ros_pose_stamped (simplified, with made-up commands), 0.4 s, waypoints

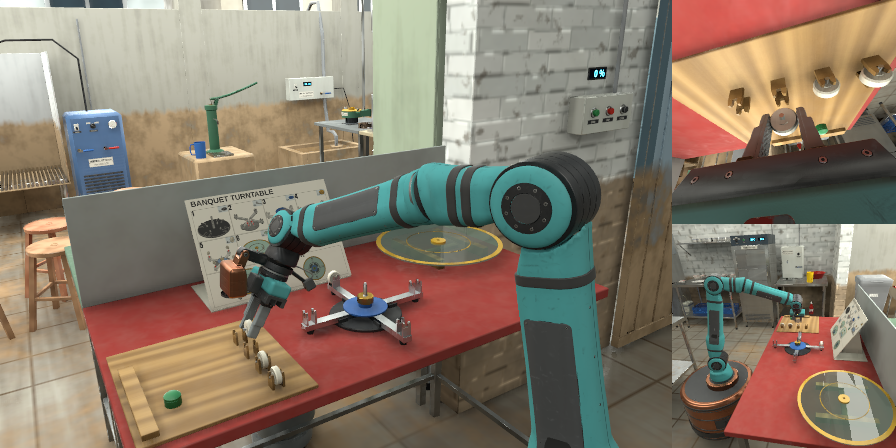R 589 411 75, -10 49 -87, -98 -21 0, 35. Camera -443 540 626, 91 -29 -30, -31 -95 -3
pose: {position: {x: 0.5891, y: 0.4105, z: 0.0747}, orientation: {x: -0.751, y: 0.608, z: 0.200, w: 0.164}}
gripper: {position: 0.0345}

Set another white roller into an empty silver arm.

pose: {position: {x: 0.6345, y: 0.3022, z: 0.0894}, orientation: {x: -0.751, y: 0.608, z: 0.200, w: 0.164}}
gripper: {position: 0.0215}
